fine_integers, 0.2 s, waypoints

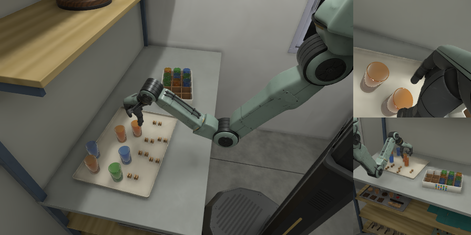R 636 287 115, 2 0 -100, 100 -4 2, 36, tips 19 18 149, 20 95 150, 8 52 90, -13 49 79. Base. Camera -2 673 817, 50 -52 -69, -72 -70 1
63578,28721,11490,22559,21612,222,3628,1923,1795,14896,1971,9457,15032,821,5209,8950,-1339,4853,7937,0,0,0

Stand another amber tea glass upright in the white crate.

63653,28660,10877,22559,21622,228,3621,1920,1815,14896,1974,9492,15033,740,5228,8874,-1339,4876,7920,-6,-1,2
